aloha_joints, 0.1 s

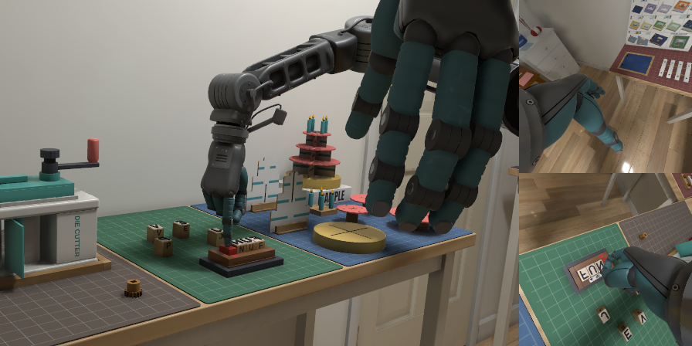R joints 114 48 -126 98 -72 62 151, 519 -258 77, -15 -43 -89, 31 84 -45, 0, tips 33 78 95, 29 111 121, 6 40 64, -10 38 59. L joints 5 118 12 115 95 -93 121, 445 455 310, 23 -22 -95, -2 -97 23, 96, tips 15 12 123, 21 -106 124, 4 -106 125, -13 -107 122. Torso joints 333. Base. Camera 529 813 362, -5 -98 -18, -100 3 7
[0.079, 2.051, 0.206, 2.002, 1.655, -1.621, 2.110, 1.00, 0.015, 0.012, 0.123, 0.021, -0.106, 0.124, 0.004, -0.106, 0.125, -0.013, -0.107, 0.122, 1.984, 0.839, -2.191, 1.714, -1.248, 1.082, 2.638, 0.00, 0.033, 0.078, 0.095, 0.029, 0.111, 0.121, 0.006, 0.040, 0.064, -0.010, 0.038, 0.059, 0.333, 0.000, 0.000, 0.000]

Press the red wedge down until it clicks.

[0.080, 2.051, 0.207, 2.002, 1.657, -1.623, 2.108, 1.00, 0.015, 0.012, 0.123, 0.021, -0.106, 0.124, 0.004, -0.106, 0.125, -0.013, -0.107, 0.122, 1.991, 0.784, -2.205, 1.692, -1.265, 1.131, 2.676, 0.00, 0.033, 0.079, 0.095, 0.027, 0.109, 0.122, 0.006, 0.040, 0.064, -0.010, 0.037, 0.059, 0.332, 0.000, 0.000, 0.000]
